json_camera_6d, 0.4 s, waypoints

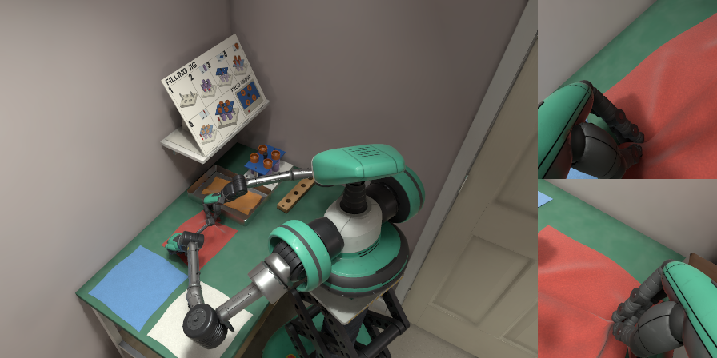R -236 161 1595, -15 86 49, -89 -33 31, 0, tips 15 35 124, 22 45 124, 5 44 124, -10 42 56, -22 42 51. L -323 278 1508, 2 68 74, 78 45 -43, 1, tips 15 -33 123, 24 -44 124, 6 -54 121, -10 -43 56, -22 -42 51. Base. Camera 1273, 1 -71 -70
{"right": {"position": [-0.236, 0.161, 1.595], "rotation": [-0.433, 0.393, -0.811, -0.889, -0.334, 0.312], "gripper": 0.000, "thumb": [0.015, 0.035, 0.124], "index": [0.022, 0.045, 0.124], "middle": [0.005, 0.044, 0.124], "ring": [-0.010, 0.042, 0.056], "little": [-0.022, 0.042, 0.051]}, "left": {"position": [-0.323, 0.278, 1.508], "rotation": [0.620, -0.586, 0.522, 0.784, 0.447, -0.429], "gripper": 0.001, "thumb": [0.015, -0.033, 0.123], "index": [0.024, -0.044, 0.124], "middle": [0.006, -0.054, 0.121], "ring": [-0.010, -0.043, 0.056], "little": [-0.022, -0.042, 0.051]}, "base": [0.000, 0.000, 0.000]}

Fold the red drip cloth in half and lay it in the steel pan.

{"right": {"position": [-0.236, 0.153, 1.587], "rotation": [-0.434, 0.400, -0.808, -0.889, -0.336, 0.311], "gripper": 0.000, "thumb": [0.016, 0.048, 0.120], "index": [0.021, 0.040, 0.121], "middle": [0.005, 0.040, 0.121], "ring": [-0.011, 0.043, 0.056], "little": [-0.022, 0.042, 0.051]}, "left": {"position": [-0.324, 0.265, 1.495], "rotation": [0.620, -0.586, 0.522, 0.785, 0.449, -0.428], "gripper": 0.000, "thumb": [0.017, -0.050, 0.117], "index": [0.020, -0.038, 0.121], "middle": [0.006, -0.053, 0.121], "ring": [-0.011, -0.043, 0.056], "little": [-0.021, -0.042, 0.051]}, "base": [0.000, 0.000, 0.000]}
